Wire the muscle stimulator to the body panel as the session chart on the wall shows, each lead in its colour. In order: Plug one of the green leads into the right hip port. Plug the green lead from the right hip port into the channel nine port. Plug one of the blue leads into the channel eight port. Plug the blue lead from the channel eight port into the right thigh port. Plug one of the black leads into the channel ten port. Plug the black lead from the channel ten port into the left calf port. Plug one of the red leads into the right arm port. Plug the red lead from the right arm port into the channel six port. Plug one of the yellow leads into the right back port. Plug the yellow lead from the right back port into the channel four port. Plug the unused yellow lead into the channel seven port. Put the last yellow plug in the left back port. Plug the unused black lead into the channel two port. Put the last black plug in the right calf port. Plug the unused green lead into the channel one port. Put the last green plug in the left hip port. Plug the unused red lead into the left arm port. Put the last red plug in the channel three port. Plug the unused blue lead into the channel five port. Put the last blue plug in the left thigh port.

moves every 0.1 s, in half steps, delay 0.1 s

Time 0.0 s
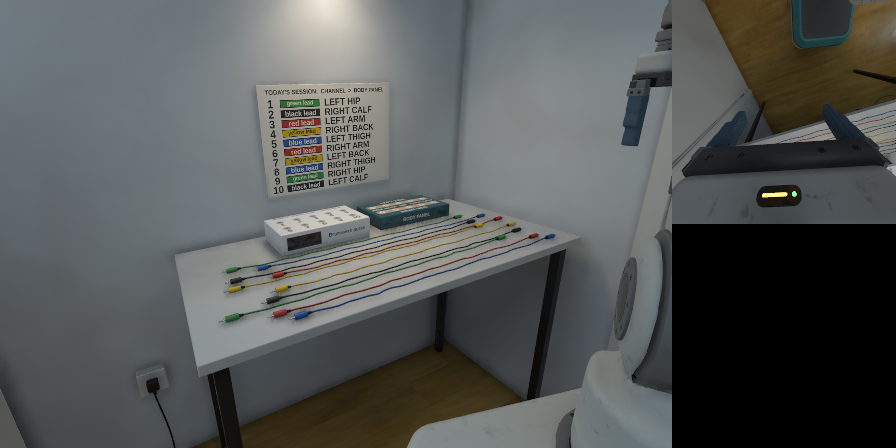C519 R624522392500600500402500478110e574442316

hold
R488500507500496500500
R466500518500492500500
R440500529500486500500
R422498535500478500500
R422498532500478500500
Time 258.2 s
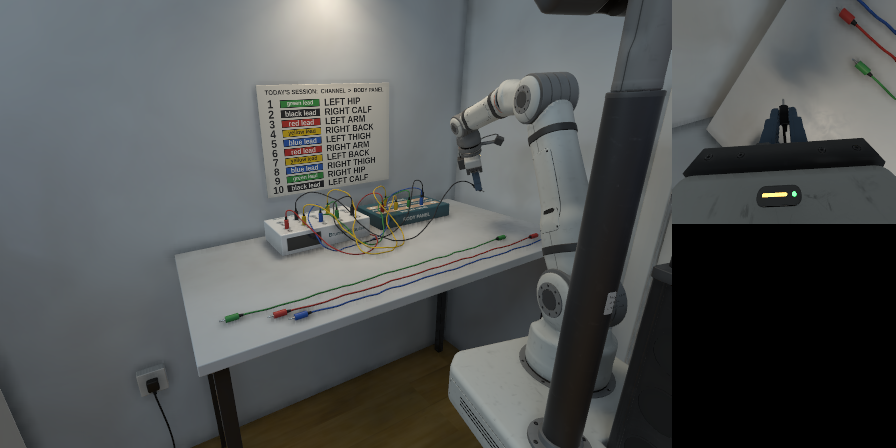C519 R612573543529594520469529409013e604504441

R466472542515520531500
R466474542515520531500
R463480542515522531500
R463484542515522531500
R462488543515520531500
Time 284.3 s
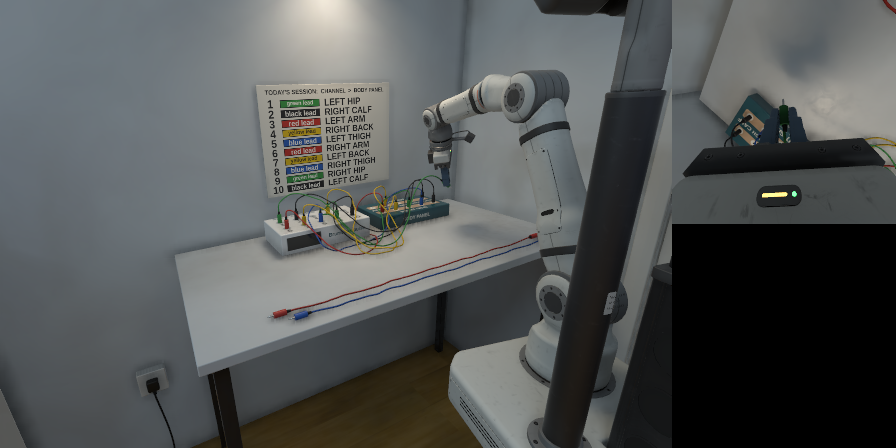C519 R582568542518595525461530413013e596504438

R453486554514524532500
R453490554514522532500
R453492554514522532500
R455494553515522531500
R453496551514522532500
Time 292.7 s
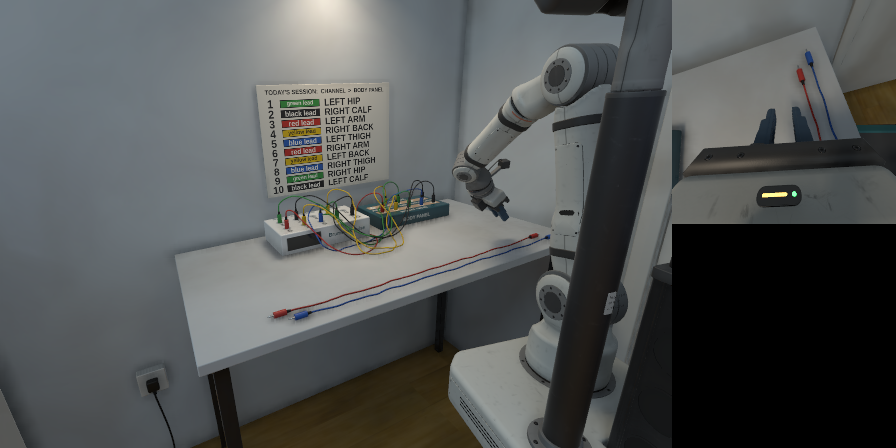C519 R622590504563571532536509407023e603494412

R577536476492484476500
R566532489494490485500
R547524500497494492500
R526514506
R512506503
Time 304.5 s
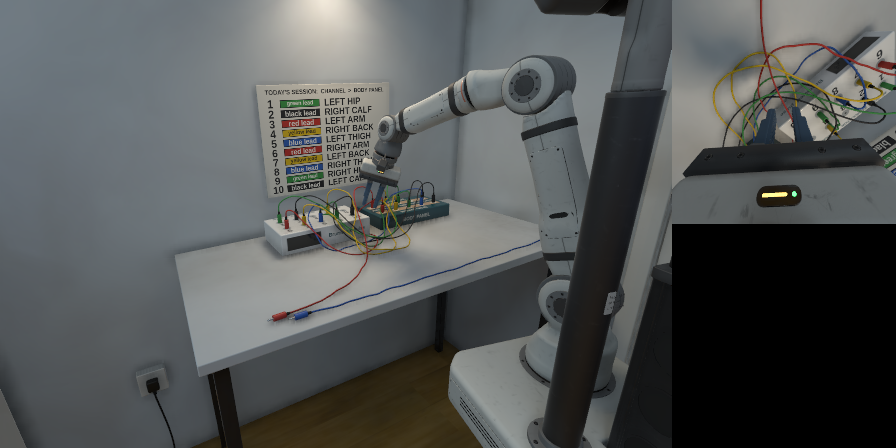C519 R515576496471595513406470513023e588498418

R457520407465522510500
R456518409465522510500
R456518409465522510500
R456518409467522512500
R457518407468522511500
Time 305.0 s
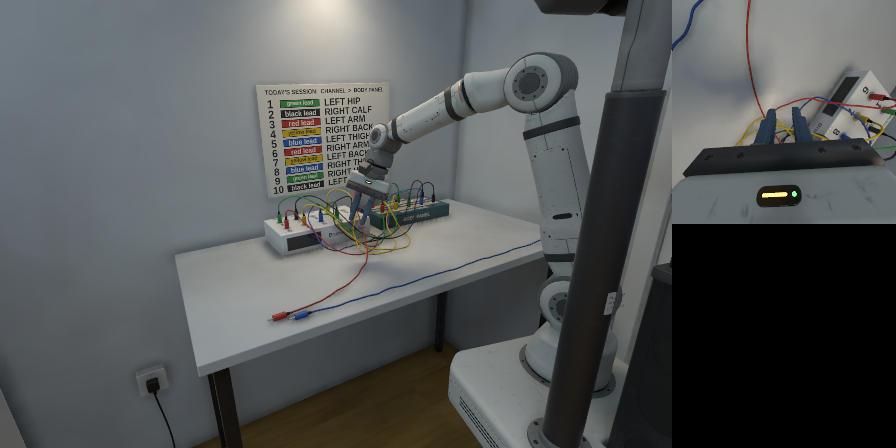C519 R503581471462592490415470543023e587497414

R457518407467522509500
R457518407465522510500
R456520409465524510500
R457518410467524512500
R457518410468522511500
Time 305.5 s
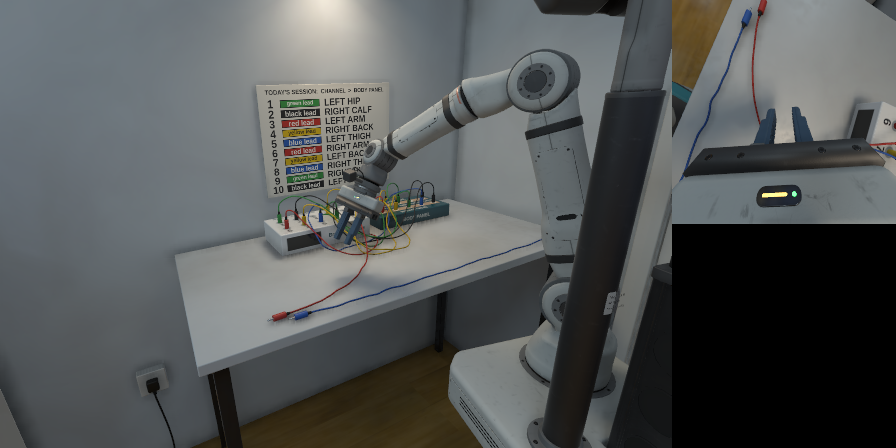C519 R493586450453584475426478564023e586496411

R458518409468522511500
R456520409467522512500
R452522407467522512500
R447524407470520510500
R441528409476516508500
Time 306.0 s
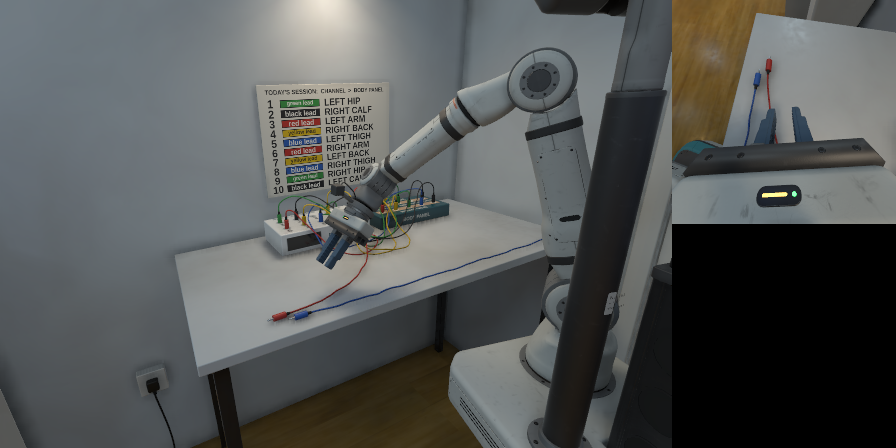C519 R482591427440571463442493581023e583497408

R438530419482512506500
R446530440490508503500
R460522462
R477512482
R490506493
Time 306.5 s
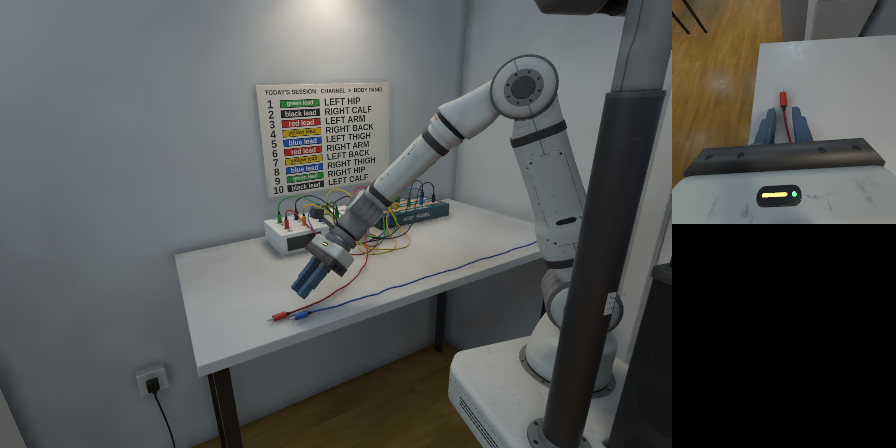C519 R470597411435565461448500586023e574499407

R497502500
hold
hold
hold
R486512491
R470524482
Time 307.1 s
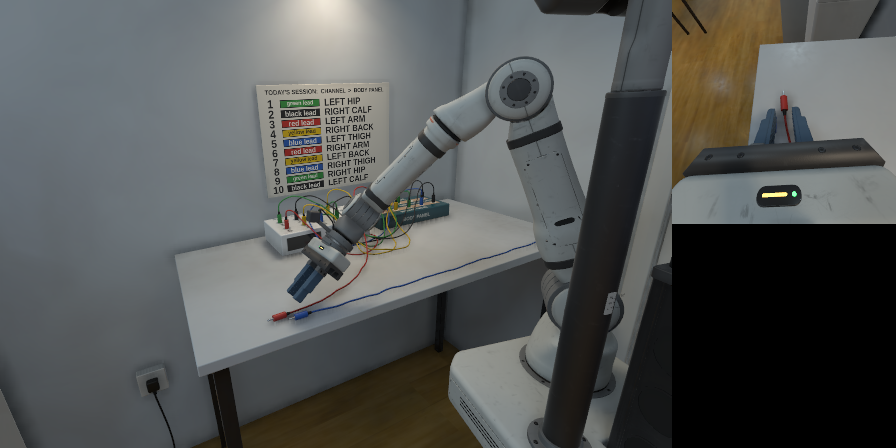C519 R469598410435565461448500586023e573500407

R463534477
R470534482
R479530485
R484522492
R492510496
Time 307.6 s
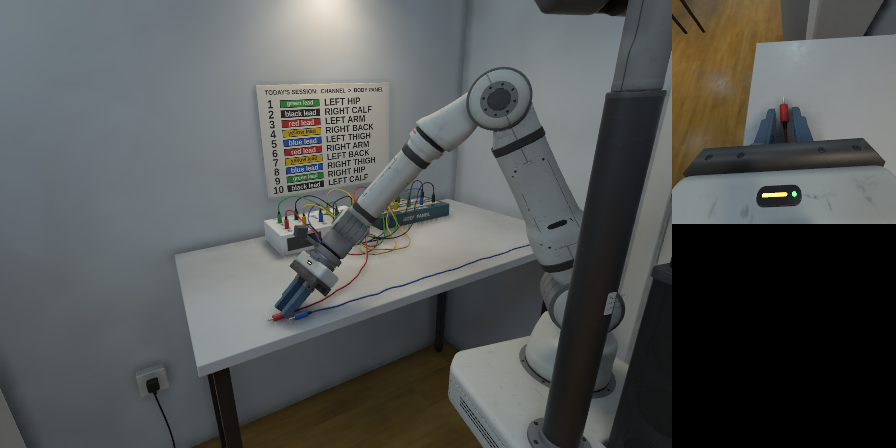C519 R461606406435565461448500586023e564504408

hold
hold
R500502500500498500478
hold
hold
R498502501
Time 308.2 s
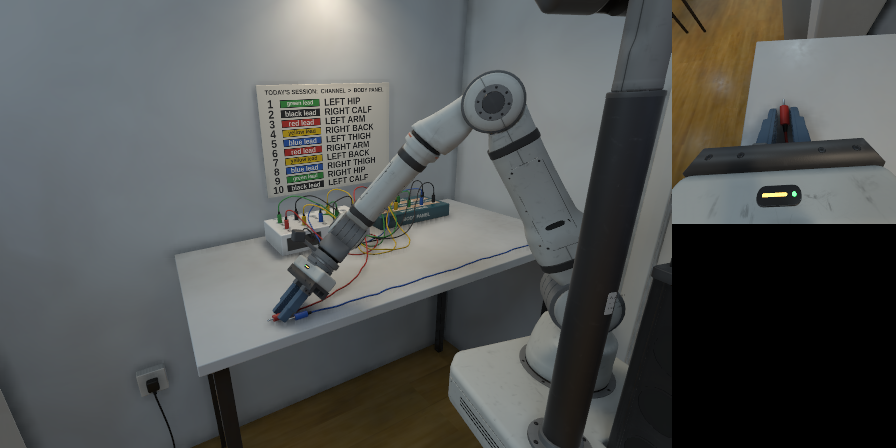C519 R461606405435565460447500585013e563504408

hold
hold
R507484517
R516466538503498500500
R523444562509494499500
R525436576518488494500
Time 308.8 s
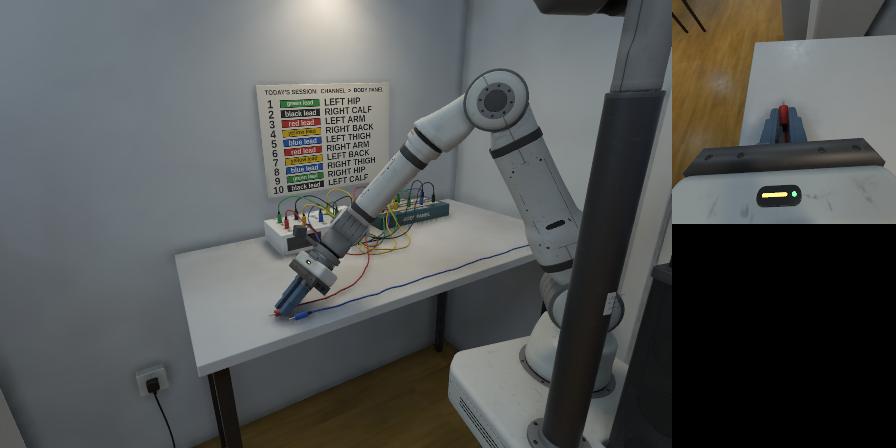C519 R463602410435565460447499585013e568502410

R522432581527482493500
R516436580530478490500
R509442577533478491500
R507446577533478491500
R505448575533478491500
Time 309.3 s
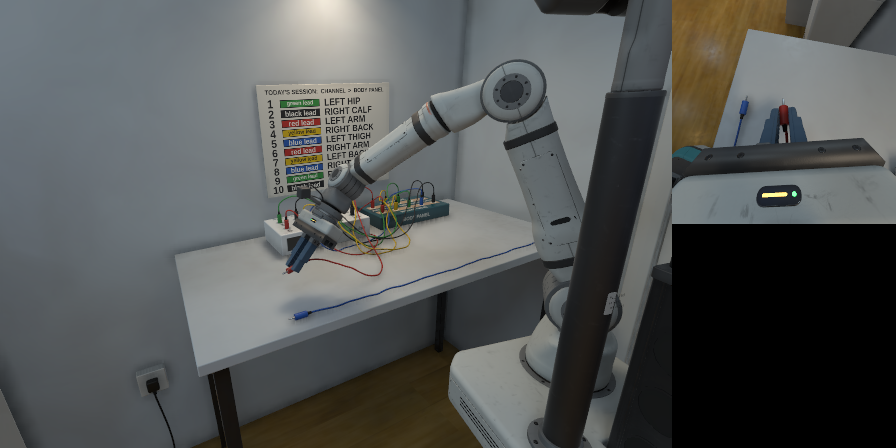C519 R467585432447579469432482571013e574500411

R501450576533478491500
R499450577533478491500
R497450577533478491500
R497452577533478491500
R495456578533478491500
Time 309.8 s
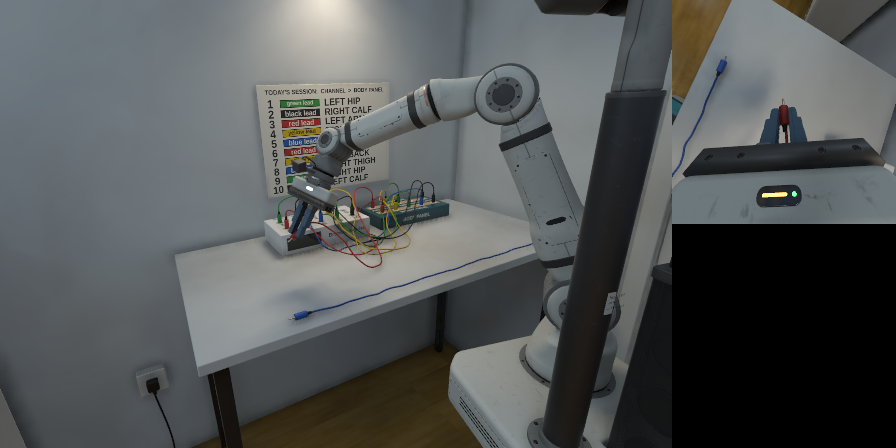C519 R467573449457589482419472552013e571502415

R498460578533478491500
R498464578533476491500
R499468580533476491500
R500472582533478491500
R503476582533478491500
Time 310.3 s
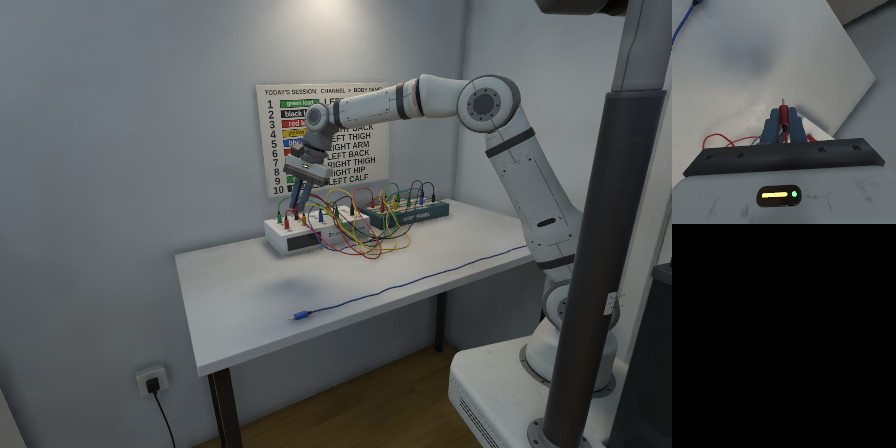C519 R467564469467594500409468525013e565506421

R503482582533478491500
R504486584533478491500
R506490582533478491500
R507492581533478491500
R507496581533478491500
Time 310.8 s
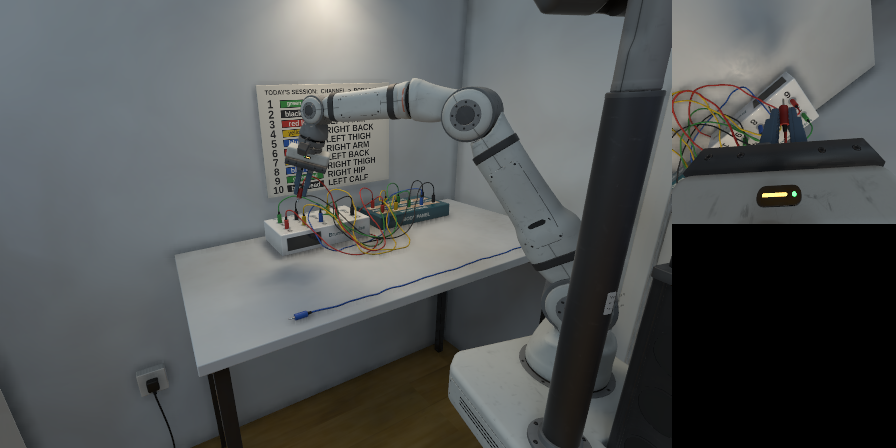C519 R468560490472594521404472498013e561510426

R507496581533478491500
R507498581534478492500
R508496579534478492500
R509498580533478491500
R510498582533478491500
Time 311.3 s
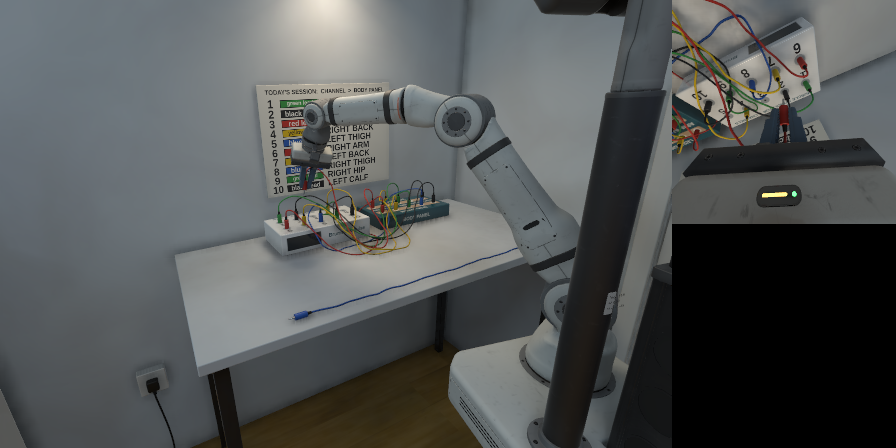C519 R470559511473587541405483473013e560513431

R509508580533478491500
R509534573531480492500
R508566561525482494500
R504590536516488495500
R502590513
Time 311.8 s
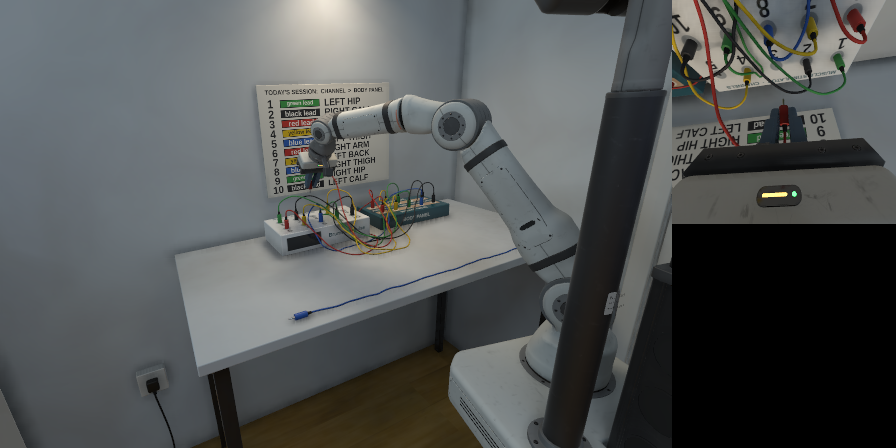C519 R472571529470576557411500454013e560515435

R499572498
R500550497
R502528499
R502512499
R500504500
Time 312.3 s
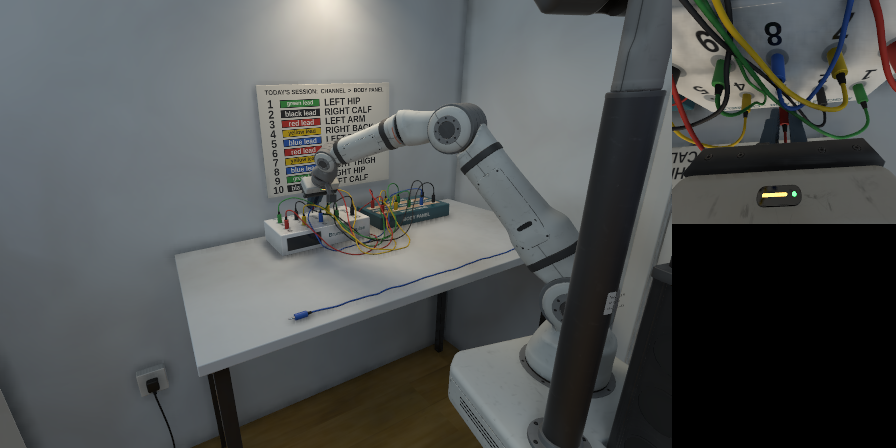C519 R471582529470576558411500453013e558516436

hold
hold
R500506500
R500512500
R500516500
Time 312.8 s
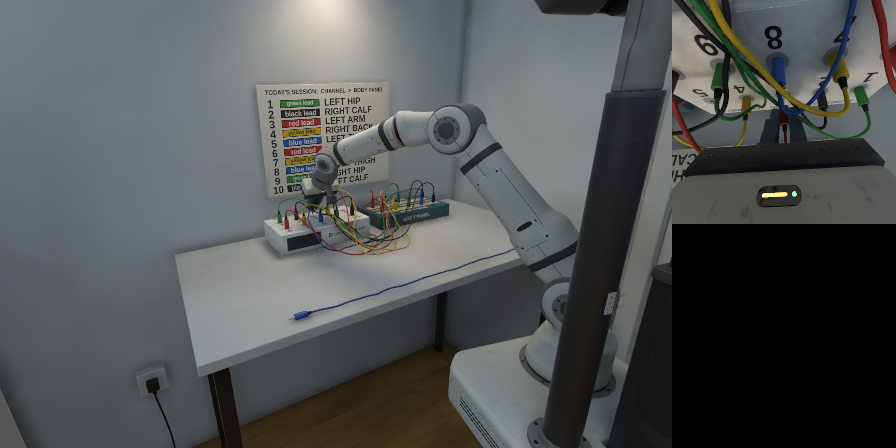C519 R471583529470576558411500453013e558517437

R500514500
R502510499
R502510499
hold
hold
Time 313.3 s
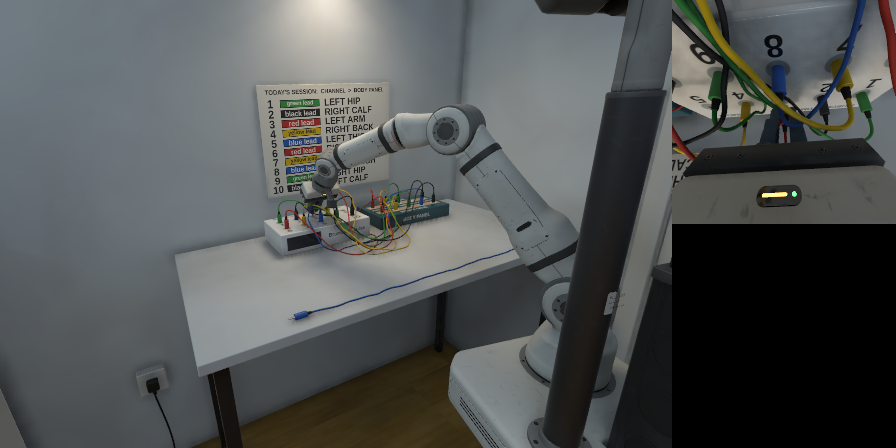C519 R471585529469575558411500453013e558517437

hold
R502516499
R502528499
R500534500
R500536500
R500534500
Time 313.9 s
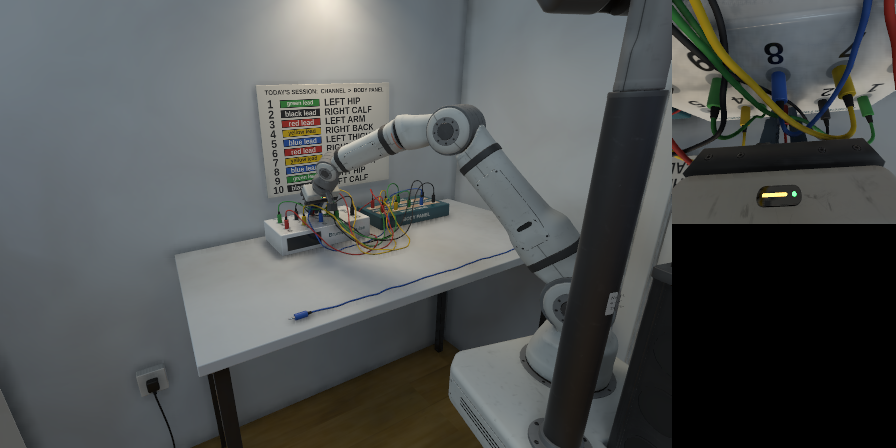C519 R471588529469574559412500453013e558517437

hold
R502516499
R502508499
R502502499
R502498499
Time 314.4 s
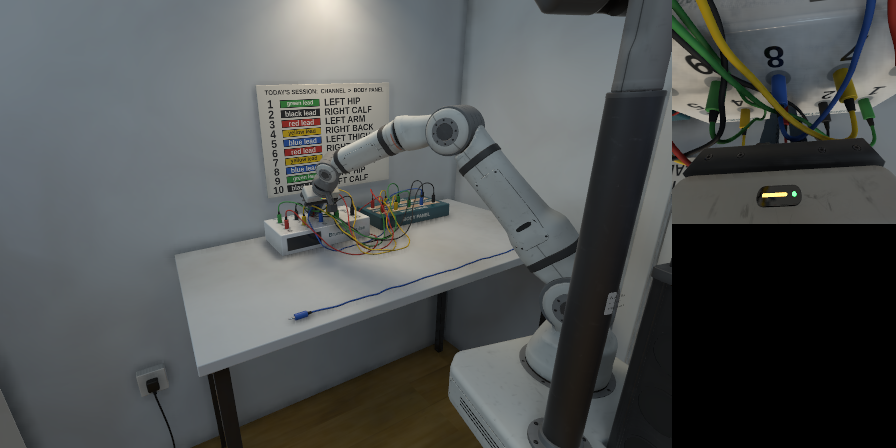C519 R471588529469575558412500453013e558518437

hold
hold
hold
R502498499500500500511
hold
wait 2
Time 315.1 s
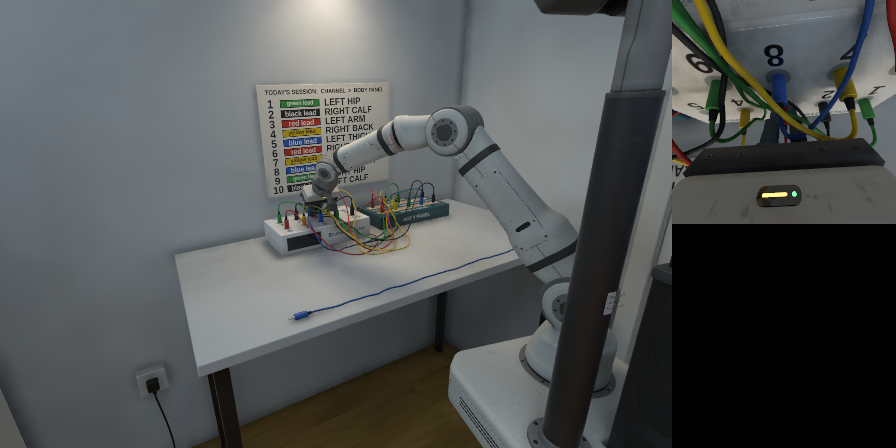C519 R471588529469575558412500453017e558517437

hold
hold
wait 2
R505478486
R514456472
R525430452496504501500
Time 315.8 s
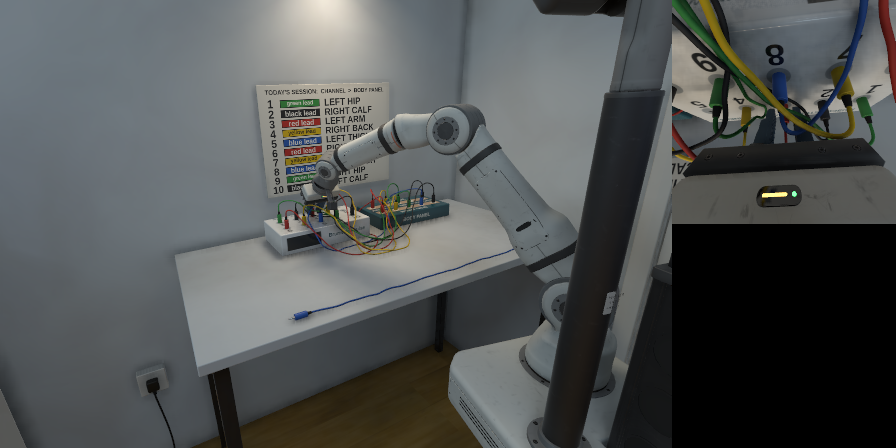C519 R473584527469576558412500453023e560515435

R529422442491508501500
R529426432482514506500
R529440427474518509500
R525460430470522510500
R520474433467522509500
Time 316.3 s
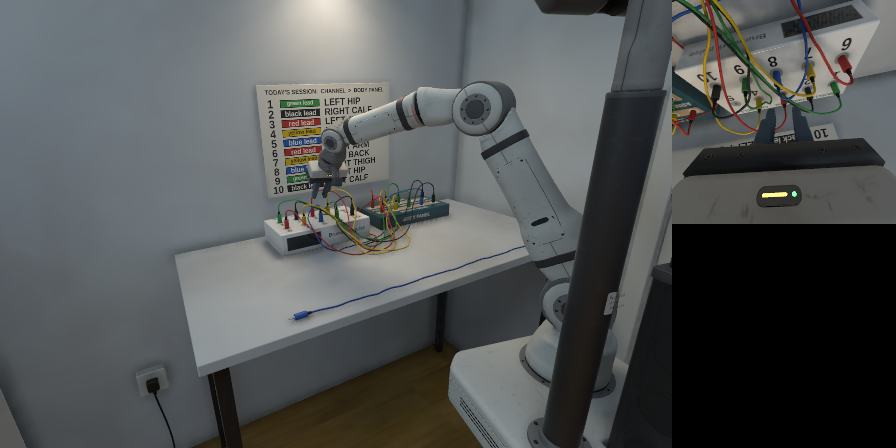C519 R480568511472582549407488466024e569506425

R516484431467522509500
R514494431467522509500
R511502427468524511500
R508510430468524511500
R508518430467522509500
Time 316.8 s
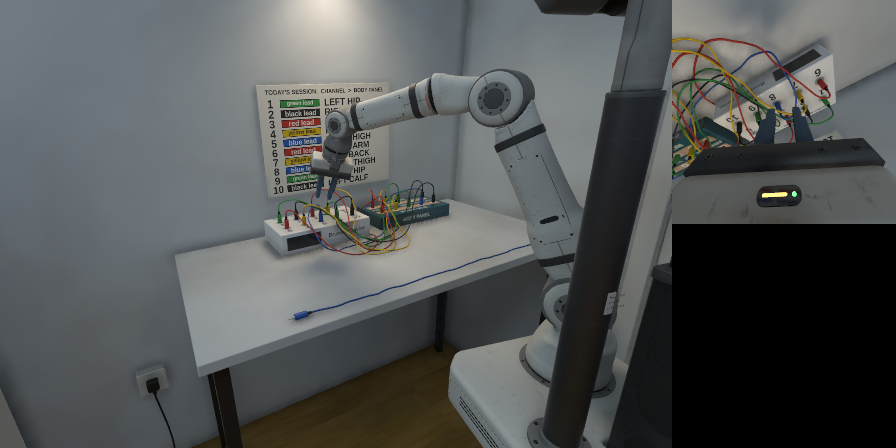C519 R483567493472591531404474490024e574502419

R507520431467522509500
R507522431467522509500
R504522430468524511500
R504524430468524511500
R505524432468522511500
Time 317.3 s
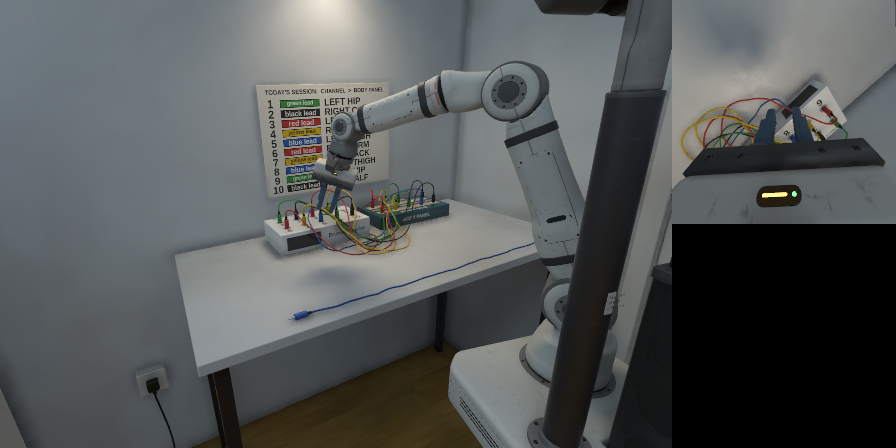C519 R485572476468594511407466518024e578500416

R507522431467522509500
R507522431467522509500
R504522430468522511500
R505522432470522510500
R507522431470522510500
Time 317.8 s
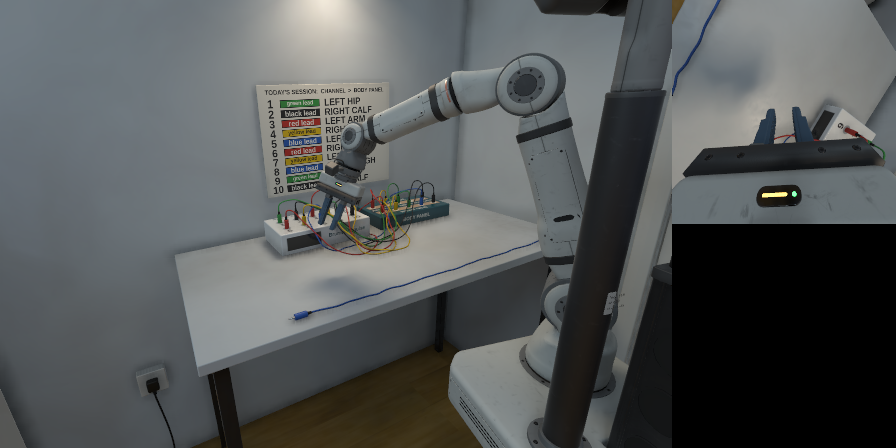C519 R486578458460591492416467544024e582497411

R507522431468522511500
R507524431468524511500
R505524432467524509500
R505522432467522509500
R505522432468522511500
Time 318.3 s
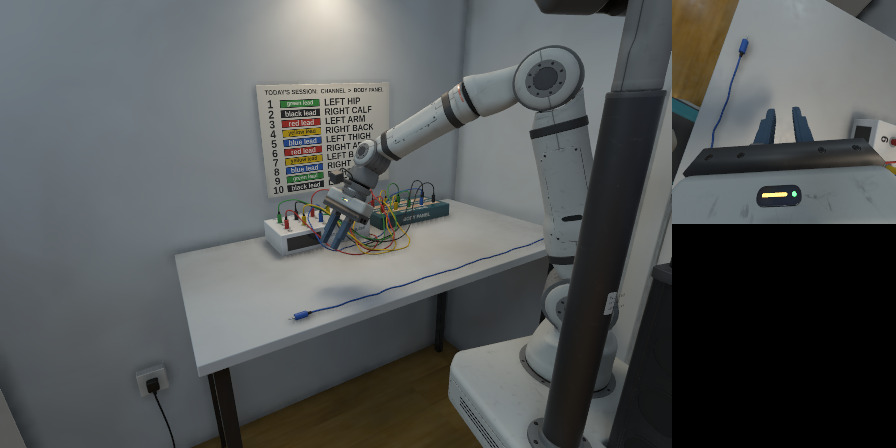C519 R488584441450583477430477568024e587496407

R504522430468522511500
R503524429470522510500
R499526431470522510500
R495528429470522510500
R485534425471520508500
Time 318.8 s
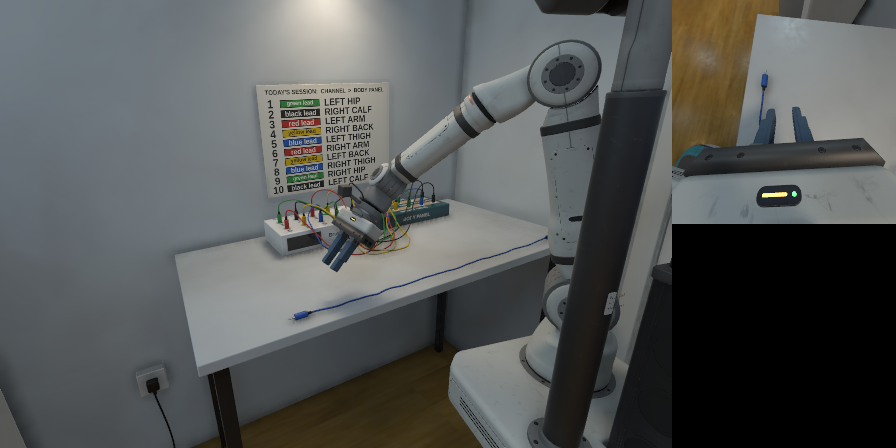C519 R488590423437571468447492584024e590495404

R473538423476516508500
R468534439485510506500
R470524462
R480512483498502501500
R490506493
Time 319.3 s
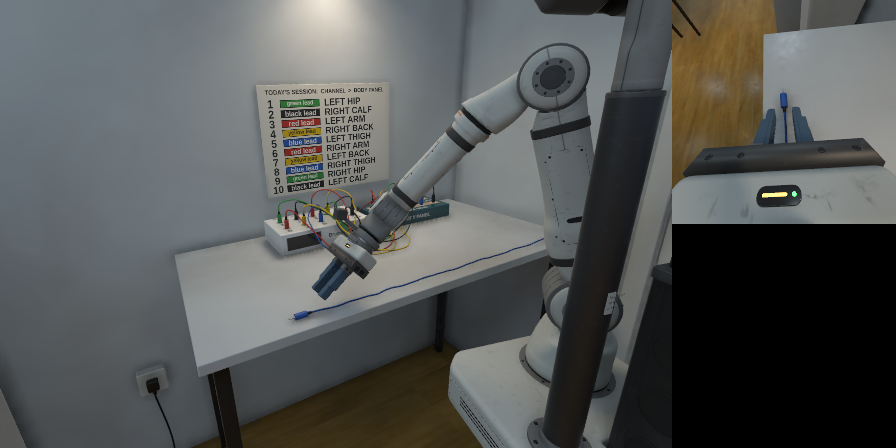C519 R481597410432565465454500589024e584496404

hold
R499500498
hold
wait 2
R484512492500498500500
R469524485
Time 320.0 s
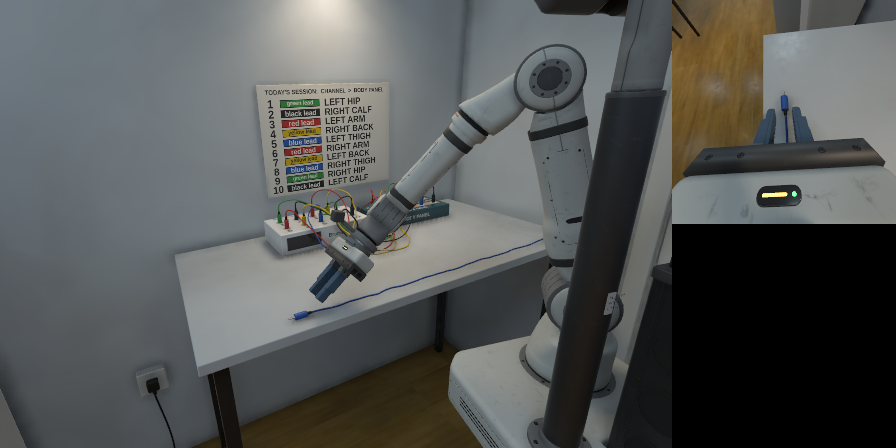C519 R480598409432564465454500589024e582496404

R461536481500498500500
R465534483
R475528486
R484522492
R492510496
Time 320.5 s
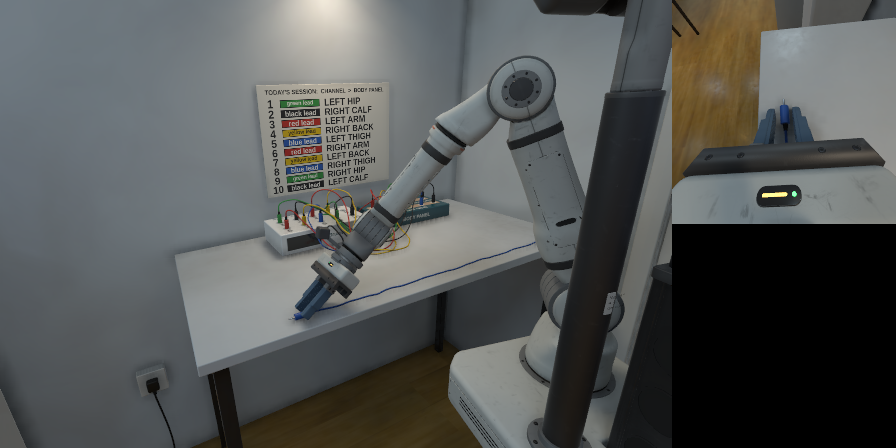C519 R473606406432564464453500588023e572500406

R497504500
R499502498
hold
R500500500
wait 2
R500500500500500500503
hold
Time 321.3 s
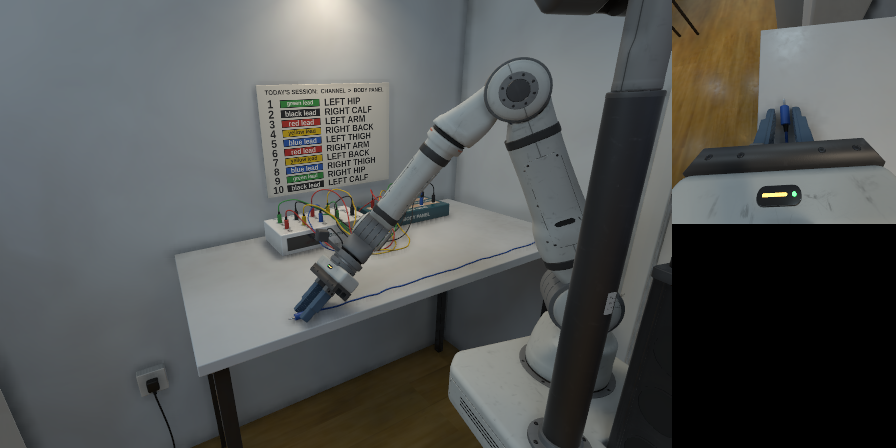C519 R472606406432564464454500589024e572500406

hold
hold
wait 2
R504486502
R507472502
R508464504
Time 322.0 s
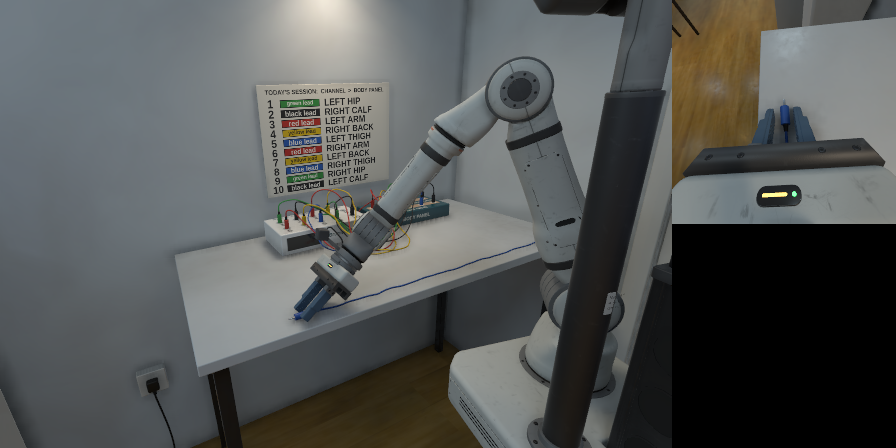C519 R473603406432564464454500589027e574499405

R508470504
R505482504
hold
hold
R513494508500500500497
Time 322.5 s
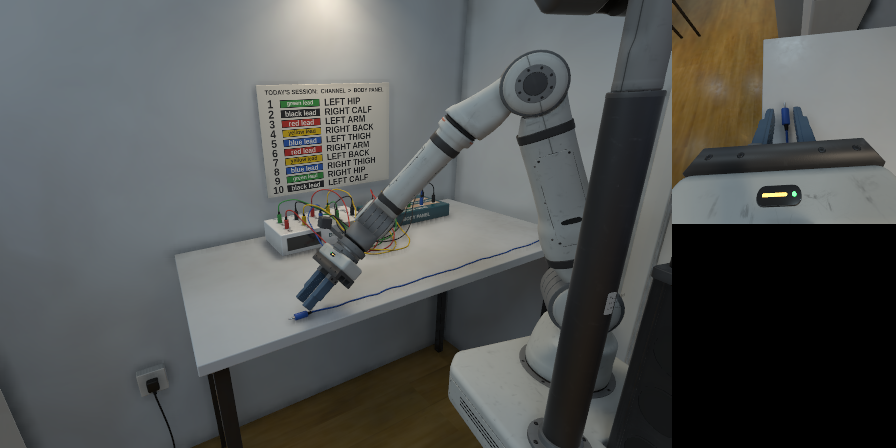C519 R474600407432564464454500589027e578498405

R525488514
R533488518
R528494514
R517498510
R508498504
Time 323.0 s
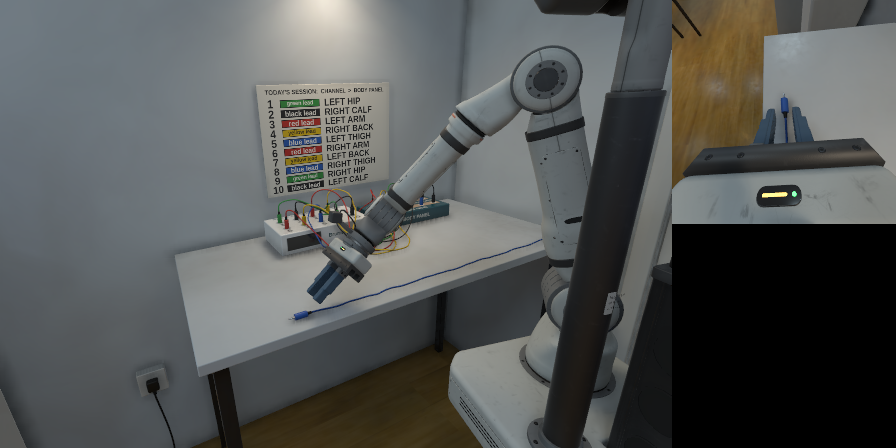C519 R480598410432564464454500589024e583496404

R501500502
hold
hold
R484514492
R471526484
R464536482
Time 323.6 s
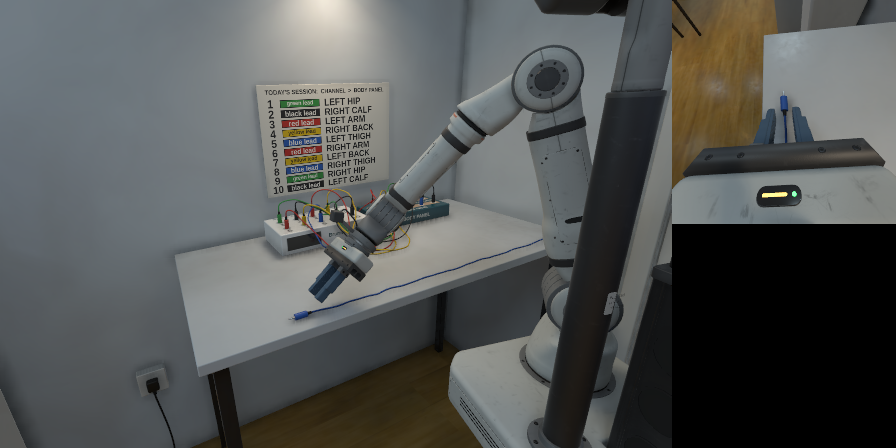C519 R479599409432564464453500589024e579497405

R471534484
R478528487
R484520492
R492510496
hold
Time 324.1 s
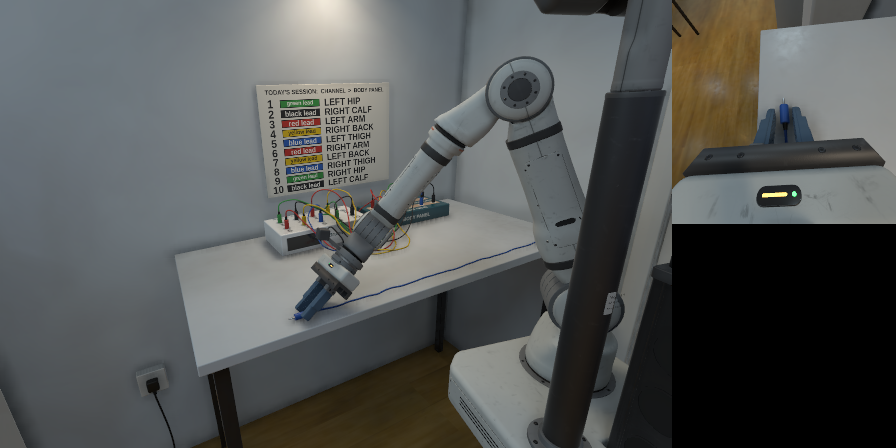C519 R473606406432564464453500589024e572500406

hold
R497504500500500500476
hold
hold
hold
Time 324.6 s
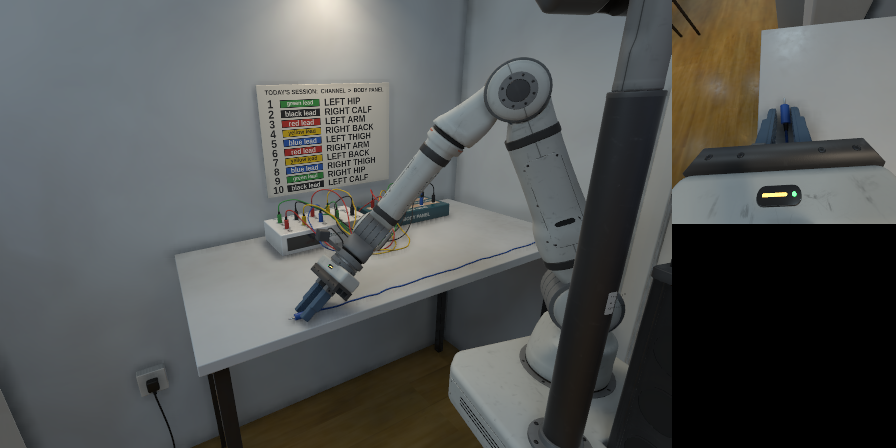C519 R473606406432564464453500588014e572500406

hold
hold
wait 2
R496482515502500499500
R493460535503498498500
R497434557509492496500
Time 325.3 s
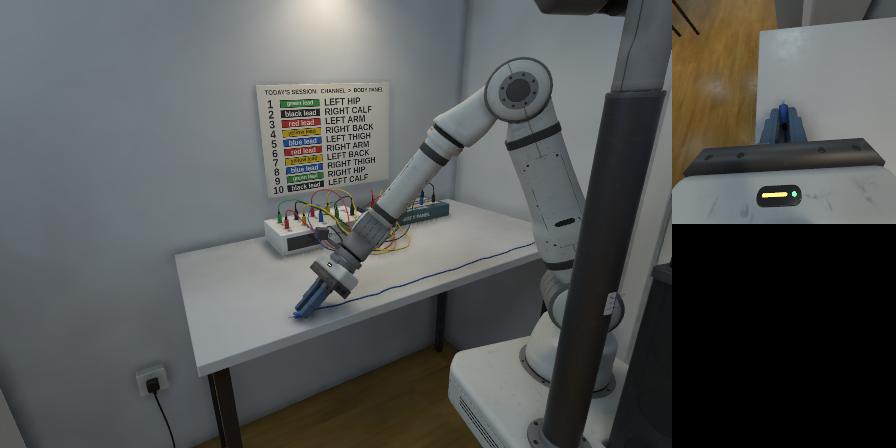C519 R472603409433565464453500588013e574499407

R501424573516488495500
R505426581524484492500
R509434583529480492500
R511444583532476489500
R514448584532476489500
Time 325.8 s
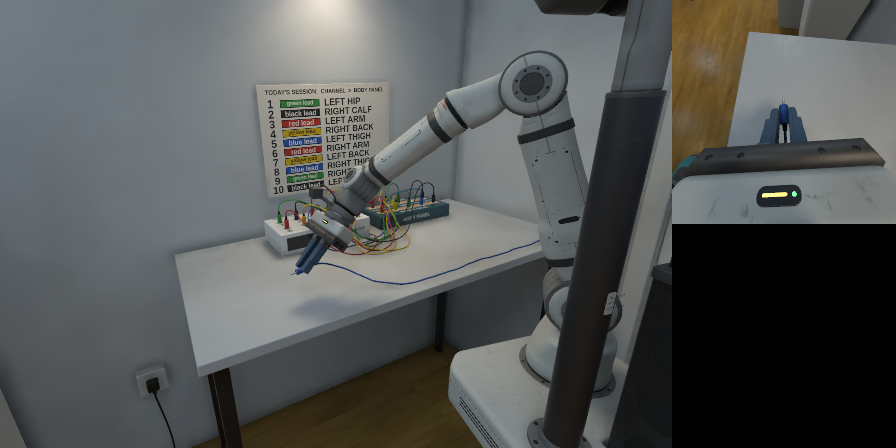C519 R473586428442575469440486578013e580498408

R517454584532478489500
R519458583533478491500
R519460583533476491500
R519460583532476489500
R520462582532476489500
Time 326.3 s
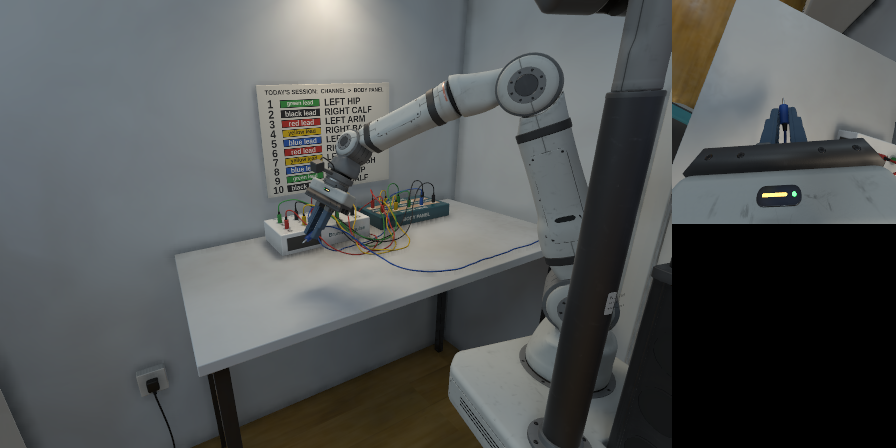C519 R478575449454587481424472559013e580498412

R520462582532476489500
R519462580533476491500
R517464581535478490500
R519468583533478488500
R517472584532478489500
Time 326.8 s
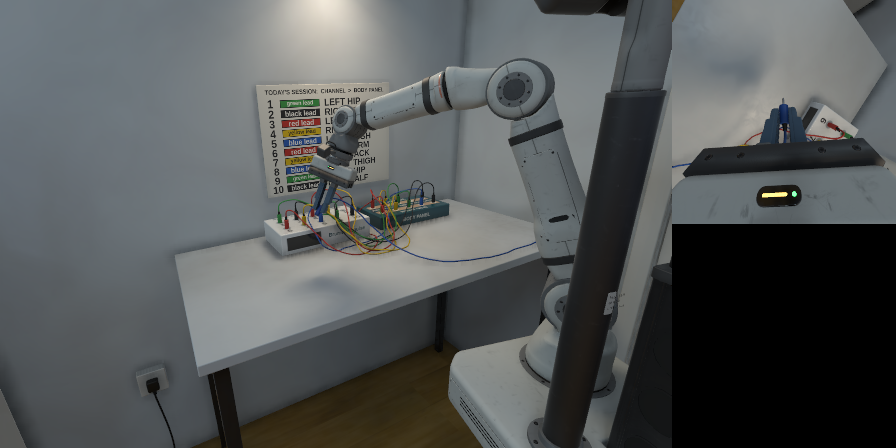C519 R482566470464593499412467533013e578500416

R517476584532476489500
R519478583533476491500
R516482583533476491500
R515486585533478491500
R514490584532478489500
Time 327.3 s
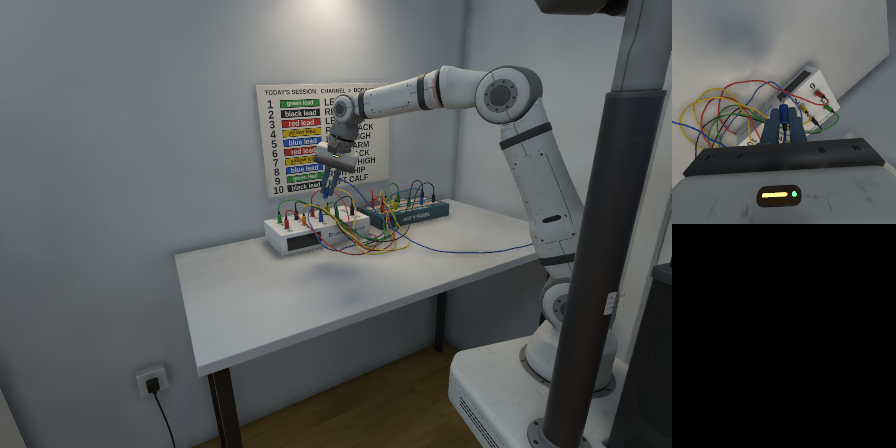C519 R487561492471594518405469505013e575502421

R515494585533478491500
R517496584533476491500
R516496583535476490500
R514496584535478490500
R516496583533478491500
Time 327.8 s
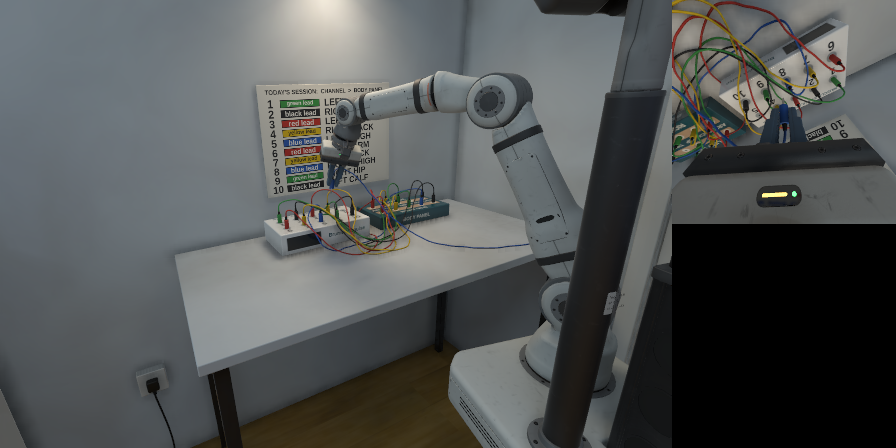C519 R490559513473588539405480478013e574504426

R516498583532476489500
R516502583532476489500
R516522583531478492500
R517544577527482493500
R512566551519488496500
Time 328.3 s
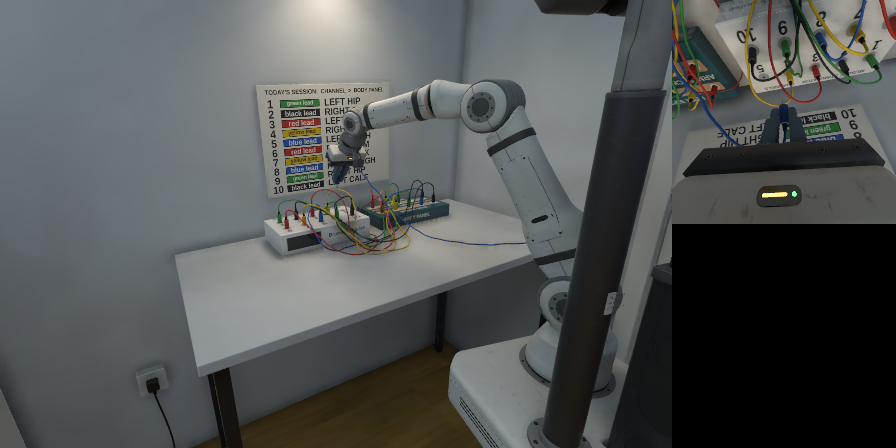C519 R494563533470578555410496456013e573507432

R505576521512492496500
R501572502
R500562500
R500548500
R502540503
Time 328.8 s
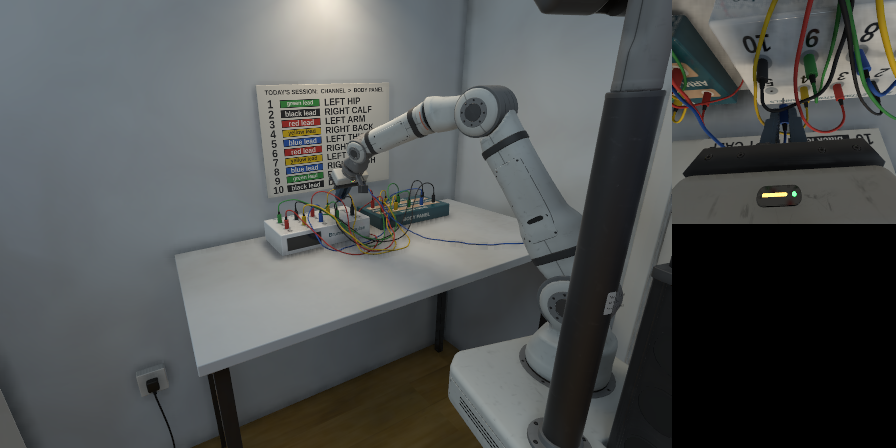C519 R495580536470576558412500453013e572509435

R505524514
R509512526
R511502532
R510500530
R506498518
